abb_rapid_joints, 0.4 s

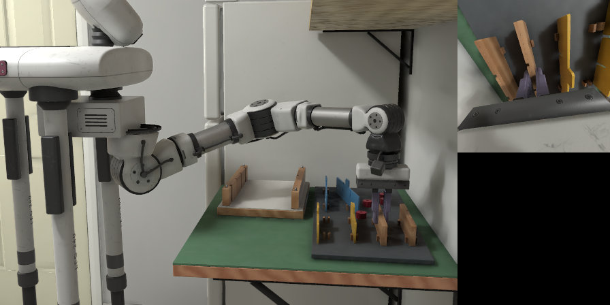R joints -35 108 91 78 73 93 48, 824 -56 930, 0 0 -100, -100 2 0, 10. Torso joints 535. Base. Camera 654 -1289 1303, -14 97 -18, 99 14 -1
MoveAbsJ [-35.0,107.7,90.7,78.5,72.7,93.0,47.6], vmax, fine, tool0;
g_MoveTo 10.1;
Set_torso [534.8];
Set_base [0.0,0.0,0.0];

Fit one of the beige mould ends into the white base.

MoveAbsJ [-34.7,109.8,89.1,76.8,71.1,95.4,48.3], vmax, fine, tool0;
g_MoveTo 0.0;
